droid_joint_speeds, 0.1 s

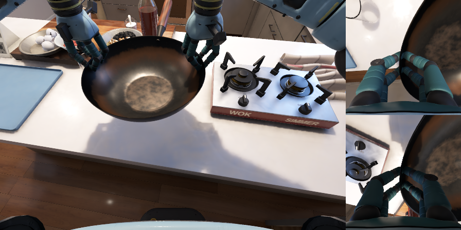R joints 106 22 -87 78 -78 101 132, 514 -72 236, 0 1 -100, -27 96 1, 0, tips 19 -6 130, 19 6 130, -19 7 130, -19 -5 131. L joints 101 45 -81 88 -83 107 -59, 511 226 235, 0 -1 -100, -25 -97 1, 0, tips 19 7 130, 19 -5 131, -19 -6 131, -19 6 130. Torso joints 749. Base. Head 0 55. Camera 129 2 523, 57 0 -82, 0 -100 0

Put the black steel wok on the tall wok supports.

[0.00, 0.08, 0.01, 0.15, 0.02, -0.01, 0.07, 1.00, 0.000, 0.000, 0.000, 0.000, 0.000, 0.000, 0.000, 0.000, 0.000, 0.000, 0.000, 0.000, 0.10, 0.03, -0.15, 0.07, 0.08, -0.08, 0.02, 1.00, 0.000, 0.000, 0.000, 0.000, 0.000, 0.000, 0.000, 0.000, 0.000, 0.000, 0.000, 0.000, 0.004, 0.000, 0.000, 0.00, 0.00, 0.00]
